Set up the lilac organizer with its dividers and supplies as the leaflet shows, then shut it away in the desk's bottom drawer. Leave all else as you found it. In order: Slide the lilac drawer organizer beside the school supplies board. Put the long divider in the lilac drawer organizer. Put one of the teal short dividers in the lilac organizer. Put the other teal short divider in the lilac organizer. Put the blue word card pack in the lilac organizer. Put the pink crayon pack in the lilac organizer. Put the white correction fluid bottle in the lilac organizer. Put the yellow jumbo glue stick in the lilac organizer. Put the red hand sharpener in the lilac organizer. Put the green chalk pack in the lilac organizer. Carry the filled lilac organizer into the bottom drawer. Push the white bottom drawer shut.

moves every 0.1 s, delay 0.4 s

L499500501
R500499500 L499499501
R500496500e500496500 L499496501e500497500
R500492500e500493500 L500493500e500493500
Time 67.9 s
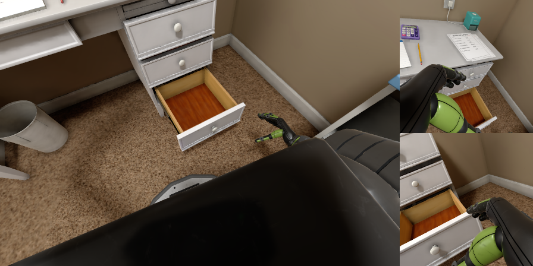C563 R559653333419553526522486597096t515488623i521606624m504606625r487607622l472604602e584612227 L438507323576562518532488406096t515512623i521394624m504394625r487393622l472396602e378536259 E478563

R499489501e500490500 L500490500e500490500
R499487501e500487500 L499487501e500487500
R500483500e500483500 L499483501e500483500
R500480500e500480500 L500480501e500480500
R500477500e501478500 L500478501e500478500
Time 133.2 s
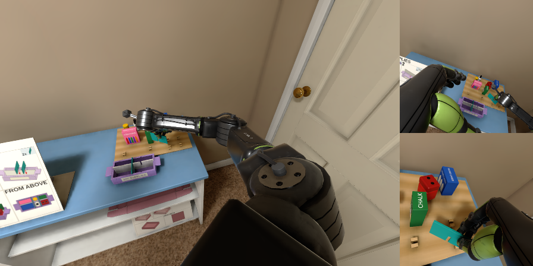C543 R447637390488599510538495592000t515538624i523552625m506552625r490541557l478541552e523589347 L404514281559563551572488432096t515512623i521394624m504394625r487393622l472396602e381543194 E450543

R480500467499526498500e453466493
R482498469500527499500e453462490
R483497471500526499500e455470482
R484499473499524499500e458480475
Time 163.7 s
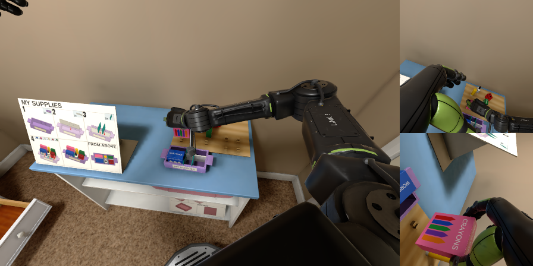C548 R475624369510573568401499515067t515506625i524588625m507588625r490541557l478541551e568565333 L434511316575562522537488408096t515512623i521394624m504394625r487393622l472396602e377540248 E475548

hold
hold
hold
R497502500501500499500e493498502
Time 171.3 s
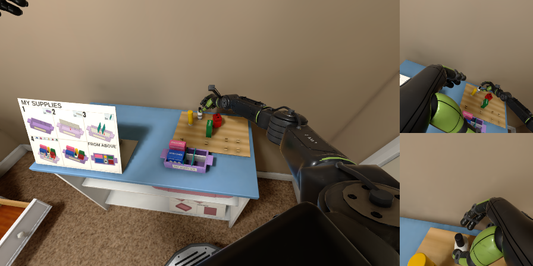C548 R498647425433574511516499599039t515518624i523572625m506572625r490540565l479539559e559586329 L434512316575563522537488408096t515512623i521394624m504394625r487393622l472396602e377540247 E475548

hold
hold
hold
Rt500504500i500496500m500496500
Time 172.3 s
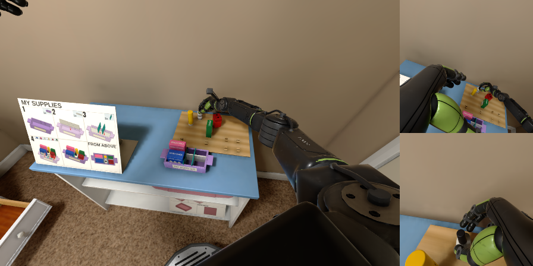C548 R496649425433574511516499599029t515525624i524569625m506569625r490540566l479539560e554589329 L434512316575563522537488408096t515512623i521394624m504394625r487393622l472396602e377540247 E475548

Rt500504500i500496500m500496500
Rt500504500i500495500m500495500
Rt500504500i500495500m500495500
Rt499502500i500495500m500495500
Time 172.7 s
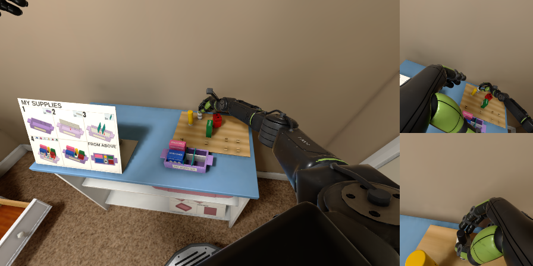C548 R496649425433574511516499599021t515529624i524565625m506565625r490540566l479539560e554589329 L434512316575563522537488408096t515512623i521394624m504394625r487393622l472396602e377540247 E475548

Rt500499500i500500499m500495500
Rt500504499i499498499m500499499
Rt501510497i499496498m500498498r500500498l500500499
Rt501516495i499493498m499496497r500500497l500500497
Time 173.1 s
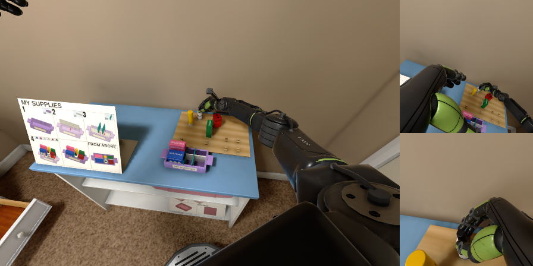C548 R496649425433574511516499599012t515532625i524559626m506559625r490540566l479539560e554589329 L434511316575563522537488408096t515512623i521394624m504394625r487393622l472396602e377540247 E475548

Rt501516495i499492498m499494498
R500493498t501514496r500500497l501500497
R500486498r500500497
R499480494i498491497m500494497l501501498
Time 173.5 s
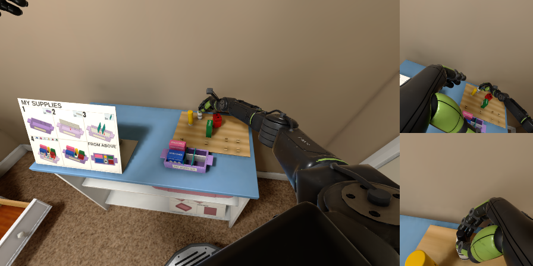C548 R496649425433574511516499599011t515533624i524559625m507558625r490540566l479539559e554589329 L434512316575563522537488408096t515512623i521394624m504394625r487393622l472396602e377540247 E475548

R498479486500501500500r500500497l500500498e526487500
R498479481500502500500e528491497
R497479478t503514496r500501497l500500498
R495474470499502500500
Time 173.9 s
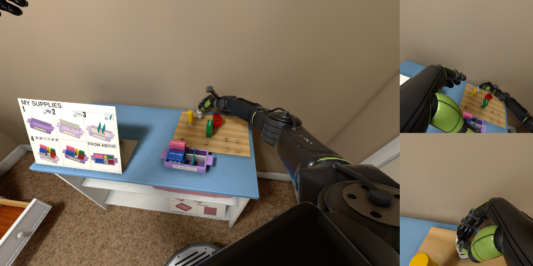C548 R496646425433574512516499599009t514534624i524559626m506558625r490540562l479539556e556588329 L434512316575562522537488408096t515512623i521394624m504394625r487393622l472396602e377540247 E475548

R493468463499503500500
R493467459500504501500r500501498l500501499
R493471456500504501500
R492478453500504500500
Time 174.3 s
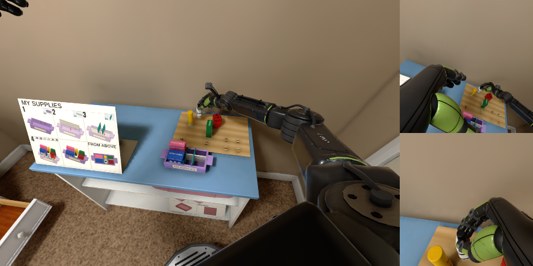C548 R495638417434574513518499598009t515534624i524559626m506558625r490540559l479539553e568584328 L434512316575563522537488408096t515512623i521394624m504394625r487393622l472396602e377540247 E475548

R491484451499504500500r499501499l500501499
R491492449499504500500
R491497448499504500500e506505494
R490500447499504500500e502507495
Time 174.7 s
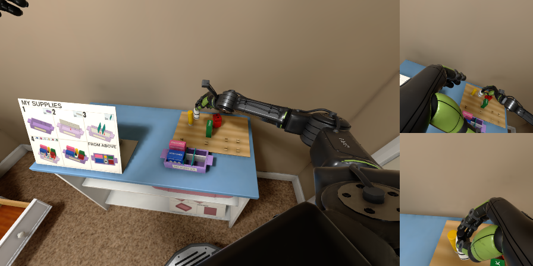C548 R493624400434573518525499597009t515534624i524559626m506558625r490541557l479541552e581583323 L434512316575562522537488408096t515512623i521394624m504394625r487393622l472396602e377540247 E475548

R491501448499504500500e498510496
R491502447499504500500e495514496
R490502447499504499500e489517498
R490502450500504499500e485518499
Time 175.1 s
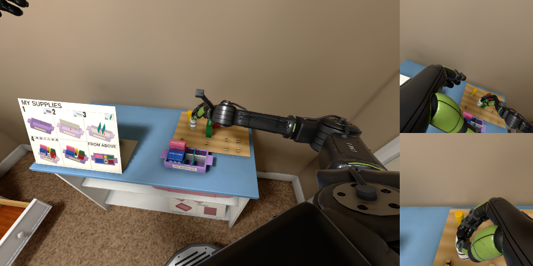C548 R489621378435573522532499595009t515534624i524559626m506558625r490542556l478541551e586584319 L434512316575562522537488408096t515512623i521394624m504394625r487393622l472396602e377540248 E475548

R492504457500504499500
R495509471
R497513486
R499509495499500500500
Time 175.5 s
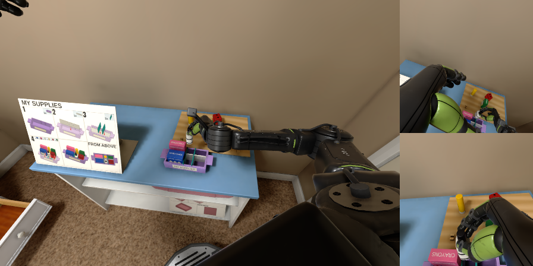C548 R486621356437573527538500592009t515534624i524559626m506558625r490542556l478541551e584590318 L434512316575563522537488408096t515512623i521394624m504394625r487393622l472396602e377540248 E475548

hold
hold
hold
hold
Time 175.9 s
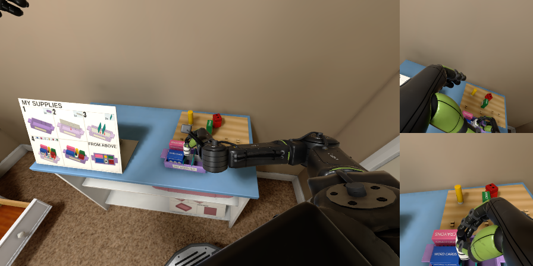C548 R485625346438573529541500591009t515534624i524559626m506558625r490542556l478541551e580596316 L434512316575562522537488408096t515512623i521394624m504394625r487393622l472396602e377540248 E475548

hold
hold
R501500500
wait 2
R500500498500501500500t504514496r500501500
R500503497501504499500
R500507497502508498500
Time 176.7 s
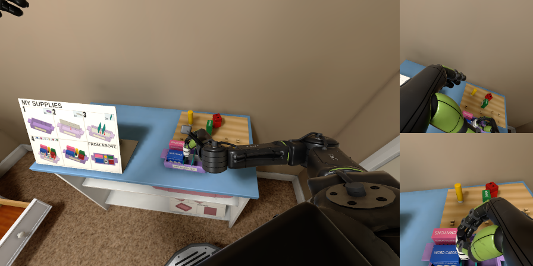C548 R484625346438573528541500591009t515534624i524559626m506558625r490542556l478541551e580597316 L434512316575562522537488408096t515512623i521394624m504394625r487393622l472396602e377540248 E475548

R501514498502506498500
R500519499
R501522499e500505496
R501520499e500503497
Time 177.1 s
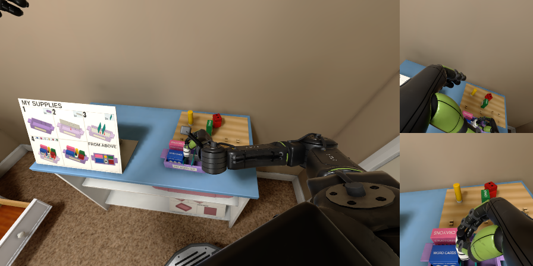C548 R484626346439573530544500590009t515534624i524559626m506557625r490543556l478541551e579598316 L434512316575563522537488408096t515512623i521394624m504394625r487393622l472396602e377540248 E475548

R501515499
R501510499
R501505501
R501504502
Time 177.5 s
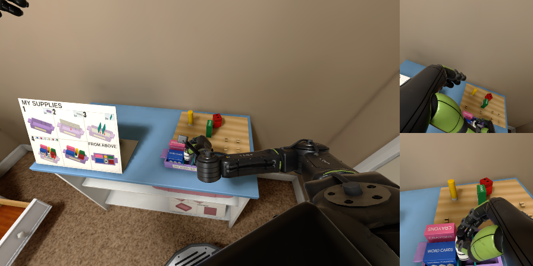C548 R485634346442574534548497588009t516534625i524559626m506557625r490543556l478541551e577602314 L434512316575562522537488408096t515512623i521394624m504394625r487393622l472396602e377540248 E475548

R501506502
R501509500
R500512499
R500515498
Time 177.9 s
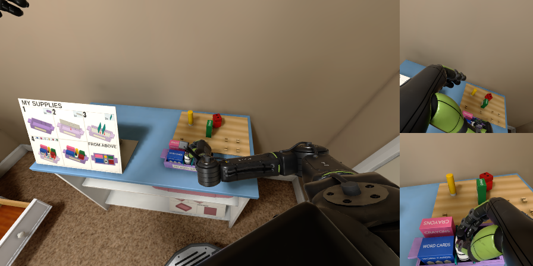C548 R485639346442574534548497588009t516534625i524559626m506557625r490543556l478541551e577603313 L434512316575562522537488408096t515512623i521394624m504394625r487393622l472396602e377540248 E475548

R501514498
R501512499
R500509499t502514495e498501501
R500505499
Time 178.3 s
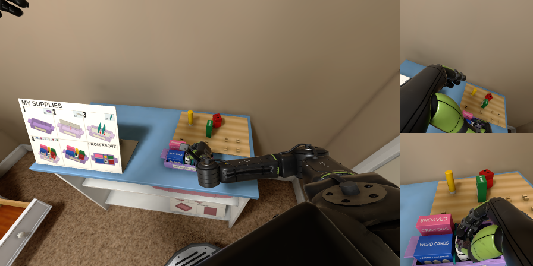C548 R485644347442574534548497588009t516534625i524559626m506557625r490543556l478541551e577604312 L434512316575562522537488408096t515512623i521394624m504394625r487393622l472396602e377540248 E475548

R501502499
hold
R501501499
hold
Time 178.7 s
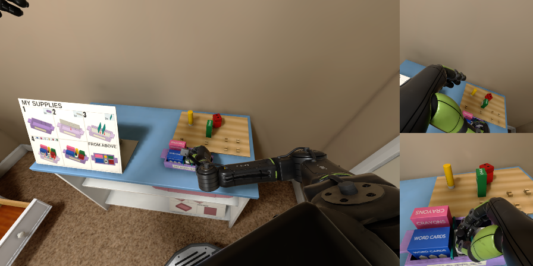C548 R485649347442574534548497588009t516534625i524559626m506557625r490543556l478541551e576606311 L434512316575562522537488408096t515512623i521394624m504394625r487393622l472396602e377540248 E475548

Rt501510497i499493498m500496498
Rt500504499i500498499m500499499
R501498499t500499500i500501500m500501500
R501491499t500497500i499503500m500503500
R500482500t500495500i500505500m500505500
R500475505500501500500t500493500i500507500m500508501r500499502l500500503
R501472512t500496500i500505500r500498506l500499503
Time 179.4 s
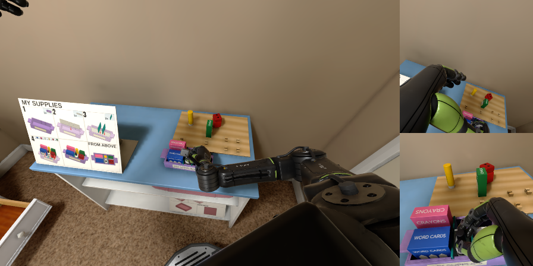C548 R485649347441573534548497588010t516534624i524559626m506557625r490543556l478541551e576606311 L434512316575562522537488408096t515512623i521394624m504394625r487393622l472396602e377540248 E475548

R503476528499502500500r500499504l501498506e500484513
R504482543499504501500t499501500m500501500l500499503e499483514
R504486550500504501500r500500502l500500503e497486512
R505490551500504500500i500499500l500500502e495489511
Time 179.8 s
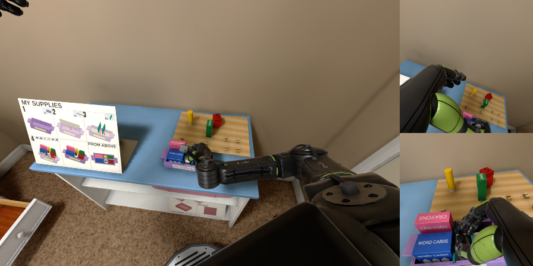C548 R485643348442574535549497587020t516529624i524564626m506563625r490543557l478541552e577604312 L434512316575562522537488408096t515512623i521394624m504394625r487393622l472396602e377540248 E475548

R505493551499504501500r500500502e492491510
R504496550499504501500r500500502e489493510
R505498548500504501500r500500502l501500501e487494510
R504499546500504501500r500500502e485496509
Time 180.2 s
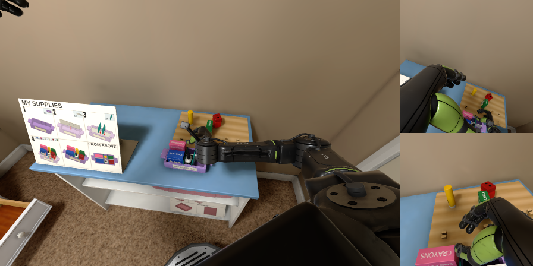C548 R486635364443574536553498585024t515527624i524567626m506566626r490541561l478540557e576598317 L434512316575562522537488408096t515512623i521394624m504394625r487393622l472396602e377540248 E475548

R504499544500504500500e482496509
R503499541500503500500r500499501l500499501e481496509
R503499532500503500500r500499501e484497507
R502499521e488498505
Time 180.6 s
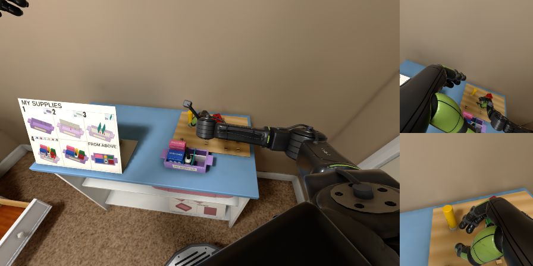C548 R488634387445574539557500582024t515528624i524566626m506566625r490541564l478540558e572594322 L434512316575563522537488408096t515512623i521394624m504394625r487393622l472396602e377540248 E475548

R501498509501501500500
hold
hold
R500499499
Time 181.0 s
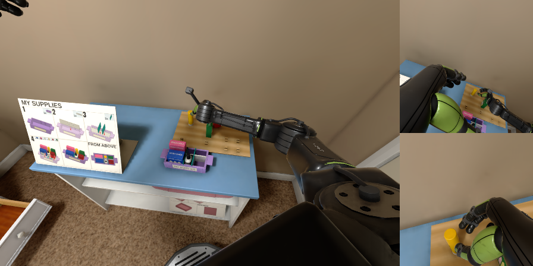C548 R489634405447574541561501579024t515528624i524566626m506566625r490540566l478539560e565593325 L434512316575563522537488408096t515512623i521394624m504394625r487393622l472396602e377540247 E475548

R500500500t500495500i500505500m500505500
R497506502t500487500i500513500m500513500
R493512504
R490518506
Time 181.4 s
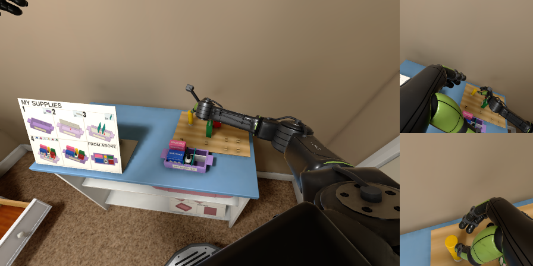C548 R489634407447574542562500579024t515528624i524566626m506566625r490540566l478539560e564592326 L434511316575563522537488408096t515512623i521394624m504394625r487393622l472396602e377540248 E475548

R489520507501499501500
R491517506
R494512504500500500500
R497506502
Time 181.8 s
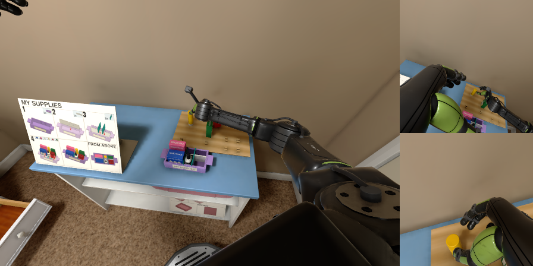C548 R487637409447574542562500579044t515518625i524577626m506577626r490540566l478539560e561593326 L434511316575563522537488408096t515512623i521394624m504394625r487393622l472396602e377540248 E475548

hold
hold
hold
Rt500506500i500494500m500495500
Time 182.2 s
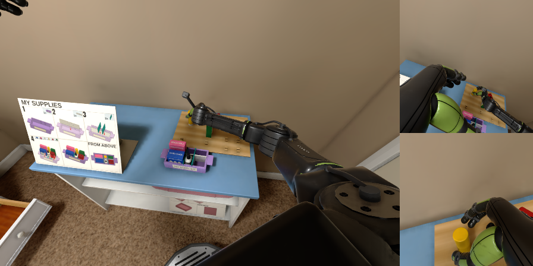C548 R483645412446573541561500579049t515515624i524579626m506579626r490540566l478539560e554596325 L434512316575563522537488408096t515512623i521394624m504394625r487393622l472396602e377540247 E475548

hold
Ri500494500m500495500
Rt500504500i500493500m500495500
Rt500504500i500493500m500495500
Rt500504500i500493500m500495500
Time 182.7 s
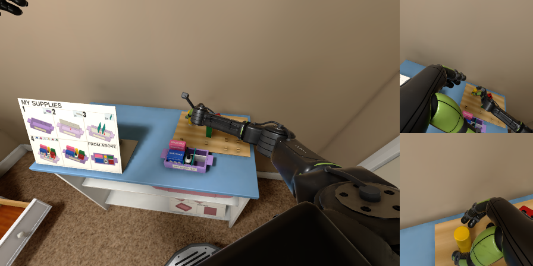C548 R483645412446573541561500579047t515516624i524578626m506578626r490540566l478539560e554597325 L434511316575563522537488408096t515512623i521394624m504394625r487393622l472396602e377540247 E475548

Rt500505500i500493500m500494500
Rt500505500i500493500m500494500
Rt500505500i500493500m500494500
Rt500500499i500498499m500494500
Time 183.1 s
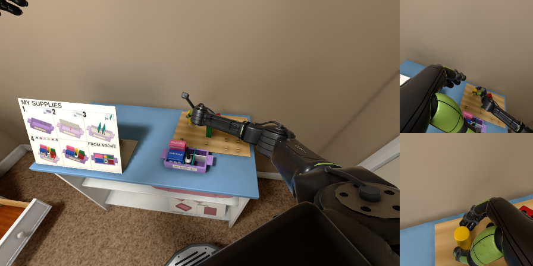C548 R483645412446573541561500579033t515522625i524569626m506571626r490540566l478539560e554597325 L434511316575562522537488408096t515512623i521394624m504394625r487393622l472396602e377540247 E475548

Rt500504499i499495498m500498499
Rt501511498i499493498m500497498r500500499l501501499
Rt502517496i498492498m500496497r500500497l501500497
Rt502518496i498491498m500495498l501500497
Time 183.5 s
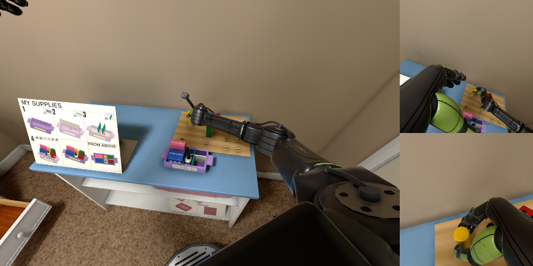C548 R483645412446573542561500579024t515525625i524563627m506564626r490540566l478539560e554597325 L434511316575562522537488408096t515512623i521394624m504394625r487393622l472396602e377540247 E475548

R500497499i498490497m499494498r500500497l501500497
R500490499r500500497l501500497
R500482497e504492504
R501472489r500500497l500500498e512490504
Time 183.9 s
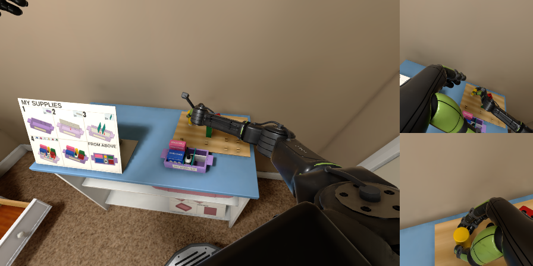C548 R483645412446573541561500579022t515525625i525561626m506563625r490540565l479539559e554597325 L434511316575562522537488408096t515512623i521394624m504394625r487393622l472396602e377540247 E475548

R502465480e518490502
R501461472r500501497l500501498e519491501
R501460468e517491501
R501464463e516493500
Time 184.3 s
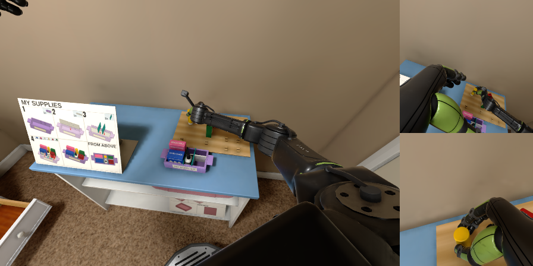C548 R483642411446573542561500579022t515526625i524562626m506563625r490540561l479539555e555595326 L434512316575562522537488408096t515512623i521394624m504394625r487393622l472396602e377540247 E475548

R501469459500501500500r500501499l500501499e513495499
R501480454e511499497
R502491450e510504494
R502498448500500499500r499501499l500501499e508507493
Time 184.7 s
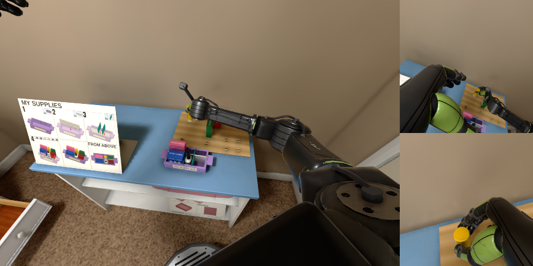C548 R484626401446573542562500579021t515526625i524562626m506563625r490541558l479540553e563591326 L434512316575562522537488408096t515512623i521394624m504394625r487393622l472396602e377540247 E475548

R502499448e504508494
R502500451500501500500e501509494
R502502456e499510494
R501507470
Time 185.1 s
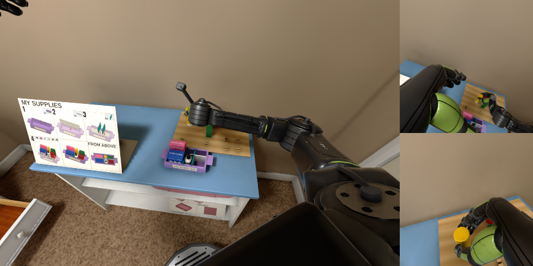C548 R485617382447573543562500578021t515526625i524562626m506563625r490541557l479541552e569591325 L434512316575562522537488408096t515512623i521394624m504394625r487393622l472396602e377540248 E475548

R500512485
R500509495
hold
hold
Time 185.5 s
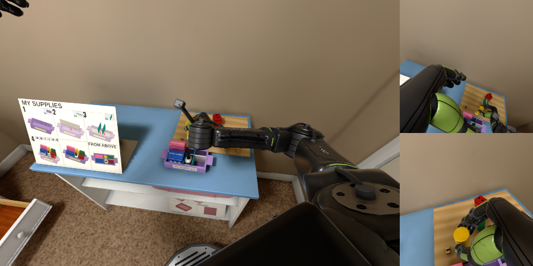C548 R486618361447573544563500577021t515526625i524562626m506563625r490542556l478542551e571595322 L434512316575562522537488408096t515512623i521394624m504394625r487393622l472396602e377540248 E475548

hold
R502502500499500500500
R503507502498500501500
R502515502
